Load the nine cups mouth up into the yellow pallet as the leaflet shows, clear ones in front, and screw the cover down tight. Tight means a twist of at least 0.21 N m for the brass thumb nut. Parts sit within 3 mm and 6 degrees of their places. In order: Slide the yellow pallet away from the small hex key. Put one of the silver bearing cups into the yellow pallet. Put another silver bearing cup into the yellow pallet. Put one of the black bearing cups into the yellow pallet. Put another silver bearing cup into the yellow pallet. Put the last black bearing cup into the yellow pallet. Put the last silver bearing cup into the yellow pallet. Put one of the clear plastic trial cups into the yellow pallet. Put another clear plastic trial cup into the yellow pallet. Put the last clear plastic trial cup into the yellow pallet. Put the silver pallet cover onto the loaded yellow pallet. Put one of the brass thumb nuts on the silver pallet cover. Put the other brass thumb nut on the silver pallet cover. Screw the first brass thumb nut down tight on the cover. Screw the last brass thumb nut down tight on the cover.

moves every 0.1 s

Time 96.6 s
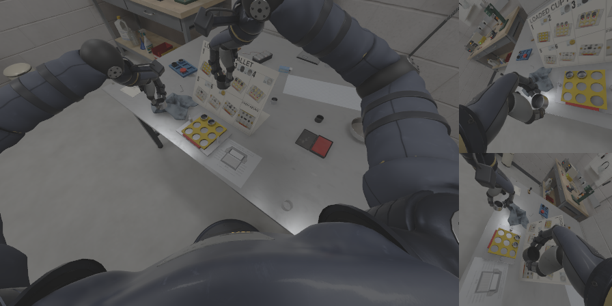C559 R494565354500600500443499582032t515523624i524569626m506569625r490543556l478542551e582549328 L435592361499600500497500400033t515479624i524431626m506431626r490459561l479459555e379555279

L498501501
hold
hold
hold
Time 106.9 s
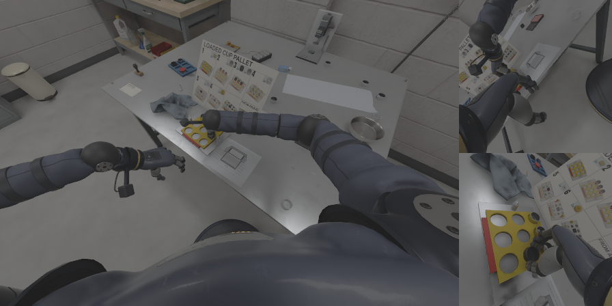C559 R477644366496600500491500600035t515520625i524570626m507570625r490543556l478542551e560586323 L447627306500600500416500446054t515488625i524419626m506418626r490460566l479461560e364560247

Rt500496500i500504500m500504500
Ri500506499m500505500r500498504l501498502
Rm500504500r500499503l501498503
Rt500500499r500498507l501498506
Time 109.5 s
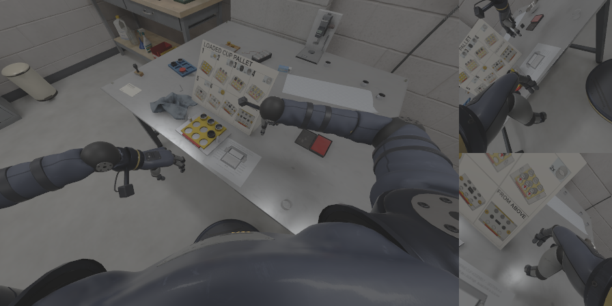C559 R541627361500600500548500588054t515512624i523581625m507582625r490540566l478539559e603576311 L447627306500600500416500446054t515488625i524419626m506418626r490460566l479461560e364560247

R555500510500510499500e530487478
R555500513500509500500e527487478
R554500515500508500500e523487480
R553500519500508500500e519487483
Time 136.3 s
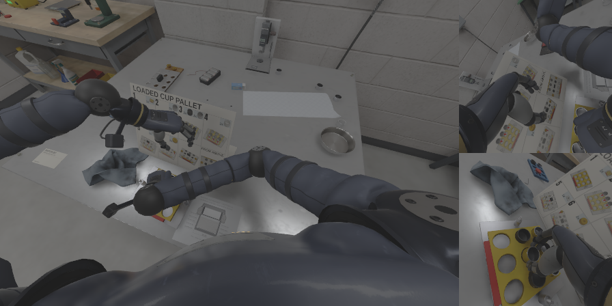C559 R435642295494600497462501592032t515522624i524568625m507569625r490543556l478542551e522601305 L457601320500600500405500469054t515488625i524419626m506418626r490460566l479461560e371553267

R497504499503500494500e490503491
R497503499502500495500e492505489
R498502499501500497500t501509499i499495499m500495499
Rt500503500i500498500m500498500
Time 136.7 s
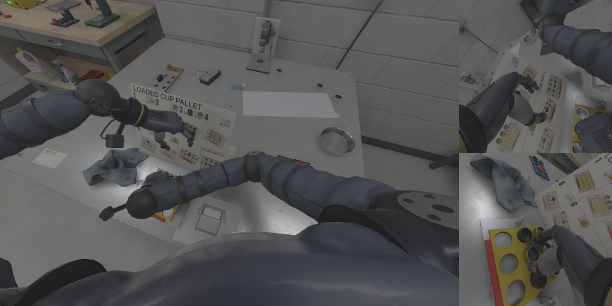C559 R434643295501600500462501592032t515522624i524568625m507569626r490543556l478542551e519602302 L458601320500600500405500469054t515488625i524419626m506418626r490460566l479461560e371553267

Rt500499500i500501500m500501500e499503497
R500500500t500498500i500502500m500502500
Rt500497500i500504500m500504500
Rt500496500i500504500m500505500
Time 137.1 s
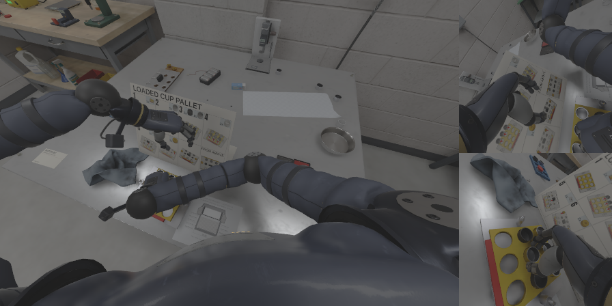C559 R434643295501600500462501592038t514519625i524572626m507573626r490543556l478542551e519603301 L458601320500600500405500469054t515488625i524419626m506418626r490460566l479461560e371553267

Ri500506500m500505500r500499502l501498502
Rt500498500r500498506l500499503
Rt501500500r500499505l500498505
Ri499501500r500499503l500499503
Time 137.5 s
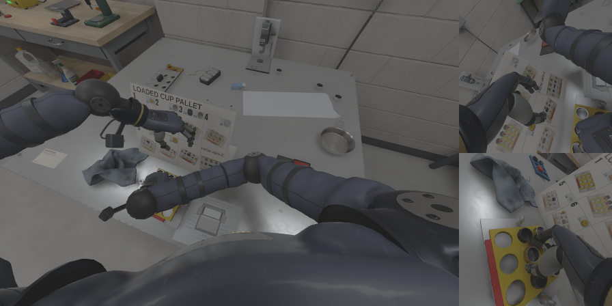C559 R434643295501600500462500592045t515517625i524577626m507577626r490541561l478540555e519603301 L458601320500600500405500469054t515488625i524419626m506418626r490460566l479461560e371553267

Rr500500502l500500502
Rr500500502l501500502
Rr500500502
Rr500500502l500500502
Rr500500502l500500502
R500499500 L499499500
R500492500500500501500r500499501 L497495504500498500500
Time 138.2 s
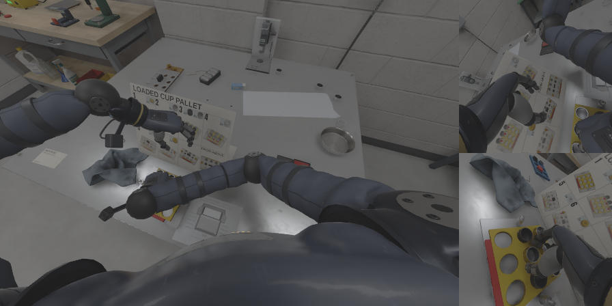C559 R434643295501600500462500592045t515517625i523577626m507577626r490541565l478540559e519603301 L457601320500600500405500469054t515488625i524419626m506418626r490460566l479461560e371553267

R500483500 L494490510500496500500
R501470500500500501500 L488481518500493500500
R503458501e494485511 L481472524500490500500
R507451503500499500500e494471522 L477466529500488500500
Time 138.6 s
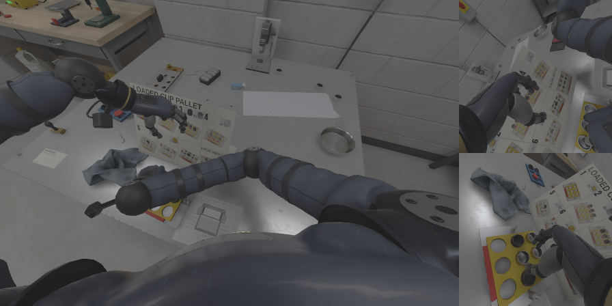C559 R435629295499600500461500592045t515517625i523577626m507577626r490540566l479540559e518599304 L451591328500600500410500457054t515488625i524419626m506418626r490460566l479461560e371550266

R511448506e496459531 L475464531500487500500
R518449509499498500500e503452535 L477466530500488500500
R525452512499498499500t500497500i500503500m500504500e512449536 L479469527500489500500
R532457515500498499500t500495500i500504500e522447535 L485477520500491501500
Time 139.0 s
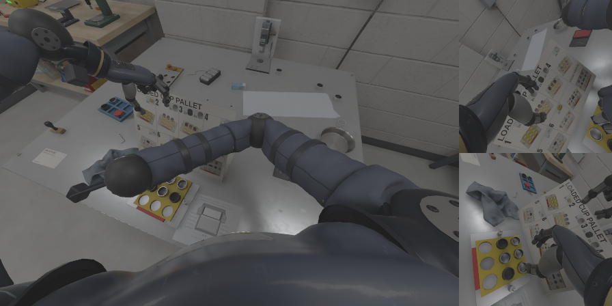C559 R444607300500600500459500591048t515516625i523578626m507579626r490540566l479540559e519580318 L441577340500600500418500442054t515488625i524419626m506418626r490460566l479461560e371545268

R537463518500497500500t500496500e534448533 L490485513500494501500
R542470520500496500500e544448529 L496492506
R545475522499496499500e552456523
R547479523499497499500m500501499e556472515
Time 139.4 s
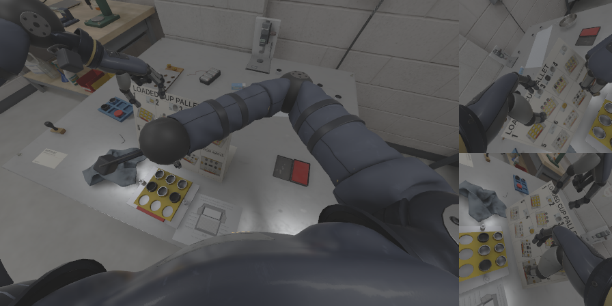C559 R459596307499600500455499589053t515513625i523581626m507581626r490540566l479540559e537560330 L439575343500600500420500439054t515488625i524419626m506418626r490460566l479461560e372543269

R549482523499497500500
R549484523500496500500
R548485524500496499500 L500500500
R548485523500496499500
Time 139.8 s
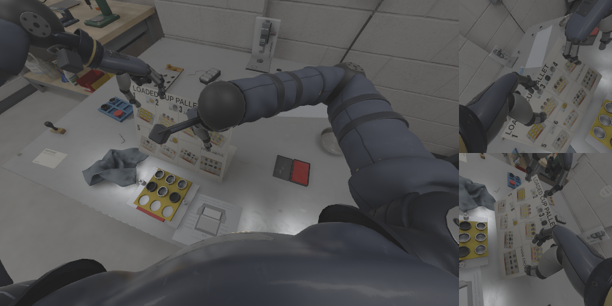C559 R479589317499600500450500587054t515512625i523581626m507581625r490540566l479540559e563556332 L439575343500600500420500439054t515488625i524419626m506418626r490460566l479461560e372543268

R548484523500496499500
R548484523500496500500e565491479
R549484523500496500500
R549484523500496500500
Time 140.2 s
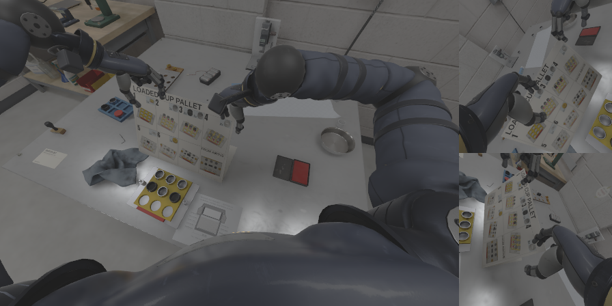C559 R503581329499600500444500583054t515512625i523581626m507581625r490540566l479540559e591553324 L439575343500600500420500439054t515488625i524419626m506418626r490460566l479461560e372543268

R548484523500497500500
R548485523500497500500
R548486523500497499500
R549488523
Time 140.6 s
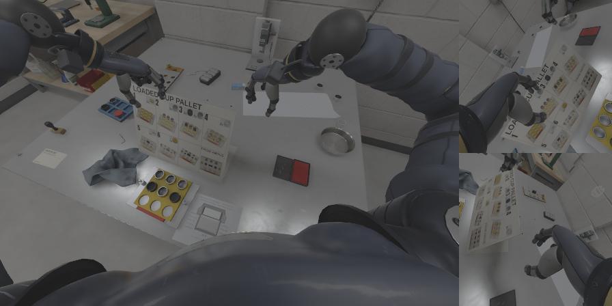C559 R521576338500600500441500581054t515512625i523581626m507581625r490540566l479540559e612551308 L439575343500600500420500439054t515488625i524419626m506418626r490460566l479461560e372543268

R549490523500499500500
R550493523500500500500
R551496523500501500500
R551499523500503500500
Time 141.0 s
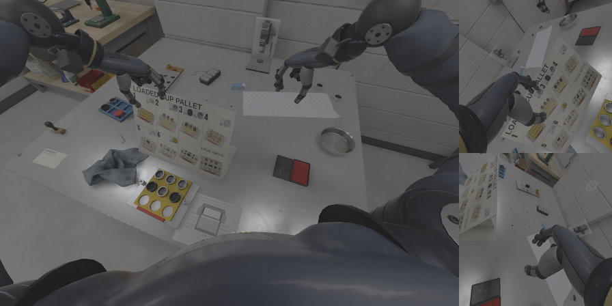C559 R542573348499600500441500581054t515512625i523581626m507581625r490540566l479540559e624550293 L439575343500600500420500439054t515488625i524419626m506418626r490460566l479461560e372543269

R551501523500504500500
R550504522500505499500
R550507521500506499500
R550510521500508500500
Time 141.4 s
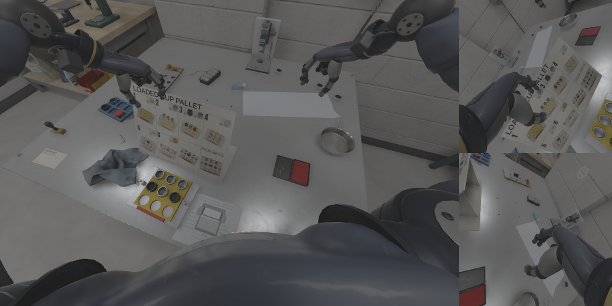C559 R564574357500600500447500585054t515512625i523581626m507581625r490540566l479540559e630549282 L439575343500600500420500439054t515488625i524419626m506418626r490460566l479461560e372543268

R550512520500509500500
R550515520500510499500
R549518519500511499500
R548521519500513500500
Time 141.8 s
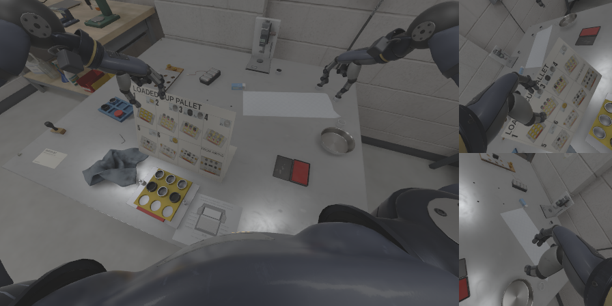C559 R585580366500600499460501591054t515512625i523581626m507581625r490540566l479540559e632548276 L439575343500600500420500439054t515488625i524419626m506418626r490460566l479461560e372543269

R547523518501513500500
R546524517501514499500
R546525517500515499500
R545526517500515500500
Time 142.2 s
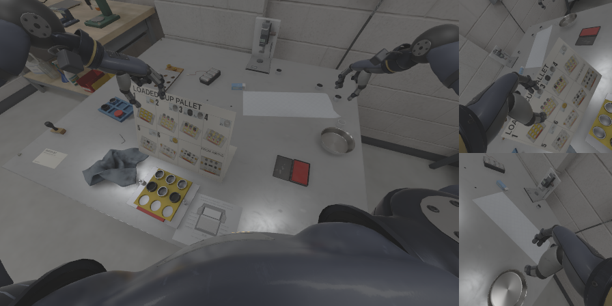C559 R608592375500600499482501598054t515512625i523581626m507582625r490540566l479540559e633548275 L439575343500600500420500439054t515488625i524419626m506418626r490460566l479461560e372543269

R545527517500514500500
R545528517500514499500
R543529517501514499500
R540533516501513500500
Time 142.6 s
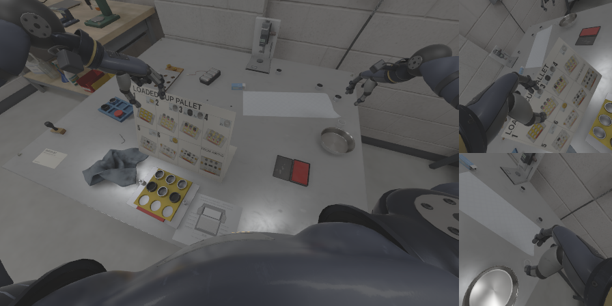C559 R627604382499600499503501600054t515512625i523581626m507582625r490540566l479540559e631551278 L439575343500600500420500439054t515488625i524419626m506418626r490460566l479461560e372543268

R538537514500512500500e494508516
R533542512500511499500
R527544512501509499500
R518547508501506499500
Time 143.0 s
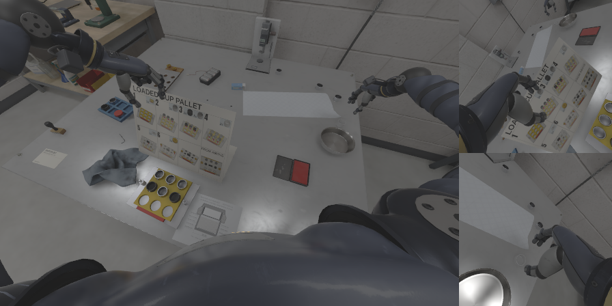C559 R641623387499600499517501599054t515512625i523581626m507582625r490540566l479540559e628556286 L439575343500600500420500439054t515488625i524419626m506418626r490460566l479461560e372543268

R511545505501504500500
R505535502500502500500
R501523501
R500510501
